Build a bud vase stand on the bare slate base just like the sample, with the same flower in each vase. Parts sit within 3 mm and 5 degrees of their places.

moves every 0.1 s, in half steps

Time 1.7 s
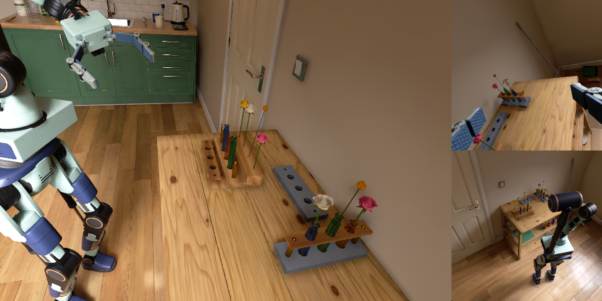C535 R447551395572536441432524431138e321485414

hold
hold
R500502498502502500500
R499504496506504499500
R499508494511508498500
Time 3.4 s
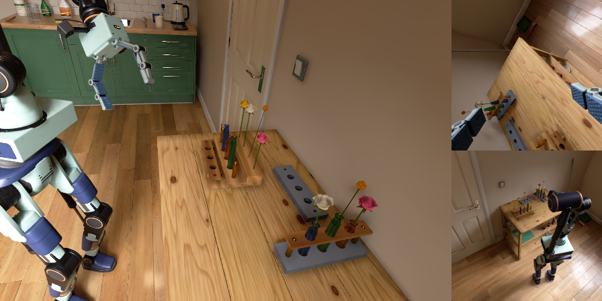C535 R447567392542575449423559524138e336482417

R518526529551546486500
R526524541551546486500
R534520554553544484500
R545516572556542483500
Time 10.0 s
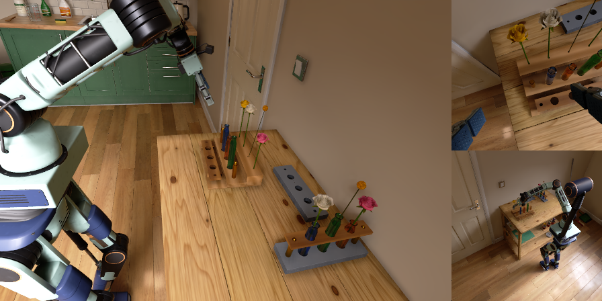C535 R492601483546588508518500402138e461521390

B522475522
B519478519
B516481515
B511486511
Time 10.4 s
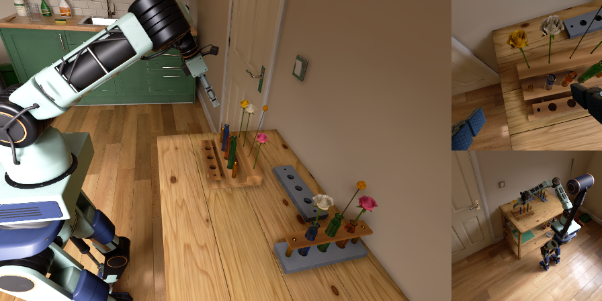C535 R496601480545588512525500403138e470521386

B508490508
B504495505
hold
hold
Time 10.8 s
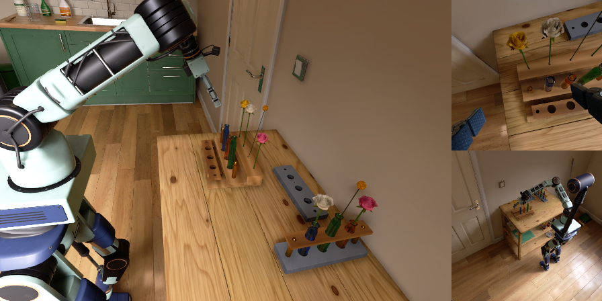C535 R497601480545588512527500404138e473521385

hold
hold
R496496499500500500496
R490492496500500500478
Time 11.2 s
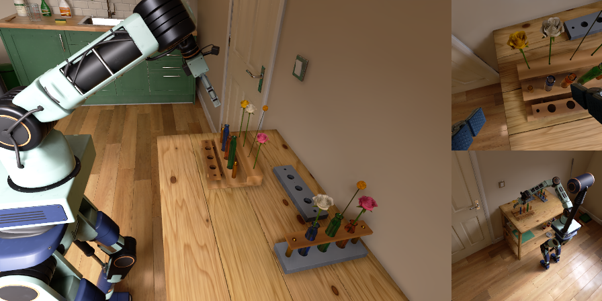C535 R496601480545588512527500404136e473521385

R490496496
R492504497500500500464
R494512499
R494516499500500500468
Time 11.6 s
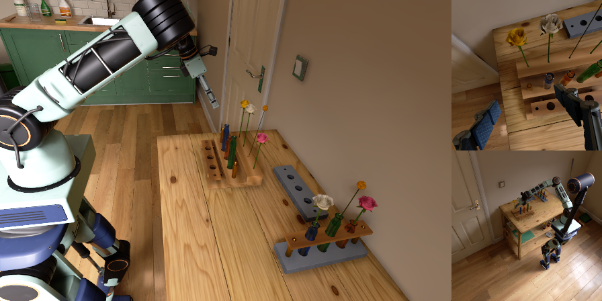C535 R494602479545588512527500404094e472521385

R494518499
R494518497500502500464
R496518497
R498516500500500500468
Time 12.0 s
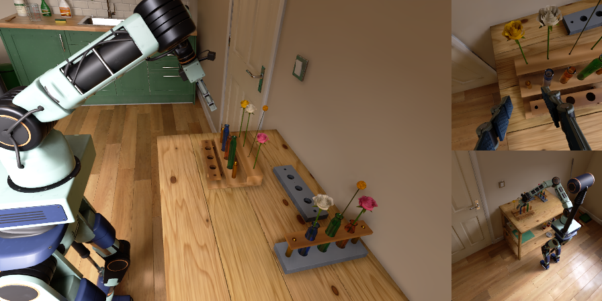C535 R493606479545588512526500403053e473521386

R500512500
R502518498500500500481
R512546502500502502500
R521572506e522542516
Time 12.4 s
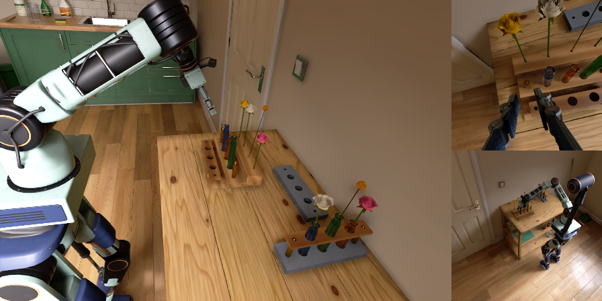C535 R495613479545589511525500403030e474524387

R529580507e524550516
R530574505e520546515
R523552506e514534512
R515532505
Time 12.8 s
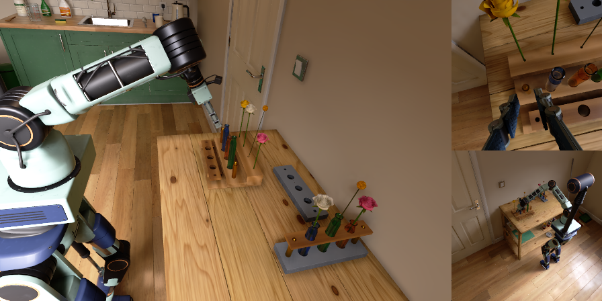C535 R501627481545589511525500403030e478534390

R508514501
hold
hold
hold
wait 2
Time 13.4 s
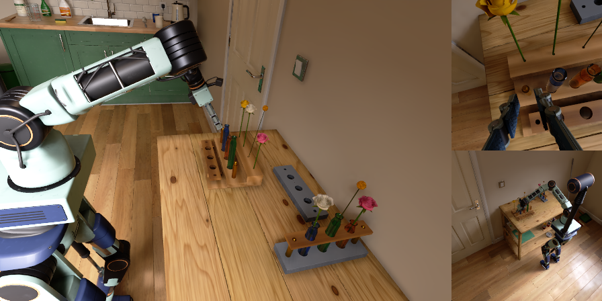C535 R501628480545589512525500403030e479535390

R508514503500502500500
R513530506
R519540507
R522542504
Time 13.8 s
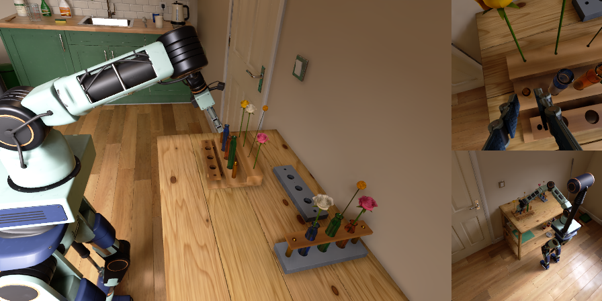C535 R504634482545589511524500403030e480538392

R519538505500500498500
R515532505
R510520504
R506510499
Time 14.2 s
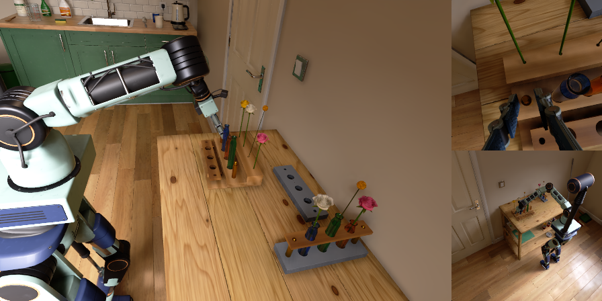C535 R507641482545588511524499403030e481543395

R502504500
hold
hold
R500500500500500500479
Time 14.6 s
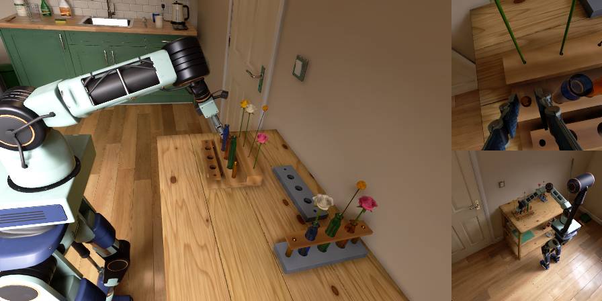C535 R508641483545588511524500403030e481543395

hold
hold
hold
hold
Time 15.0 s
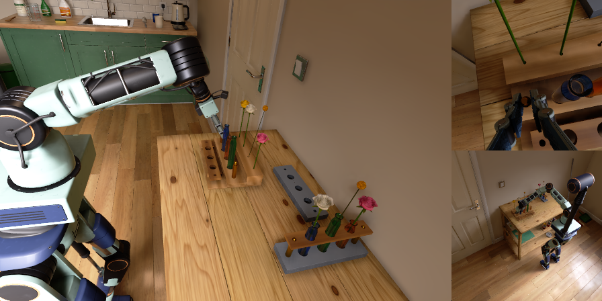C535 R508641483545588511524500403015e481543395

hold
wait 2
R498486500
R498472500
R500458500500498500500e498482488
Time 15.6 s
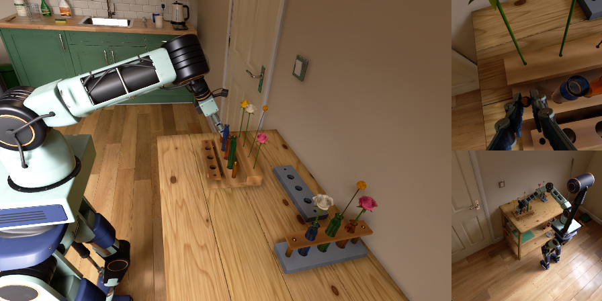C535 R508640483545588511524500403015e481541394

R500448498e497478483
R502428498500496500500e491464478
R504408499500492500500e488456474
R509398495500490500500
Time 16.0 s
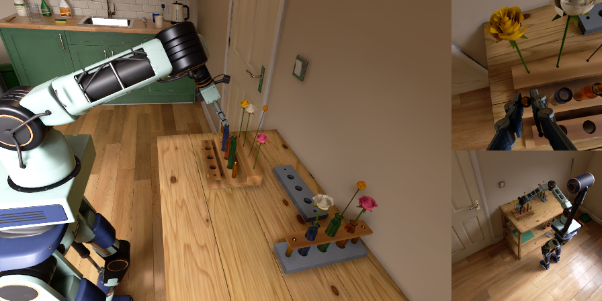C535 R508623482545588513528500404015e479534389

R515396492500488500500
R520398491498486500500
R526398490498484500500e490468464
R533402487500482500500e494478461
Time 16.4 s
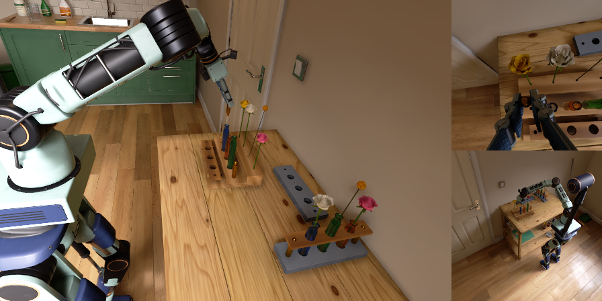C535 R511603481544588517537500407015e476525381

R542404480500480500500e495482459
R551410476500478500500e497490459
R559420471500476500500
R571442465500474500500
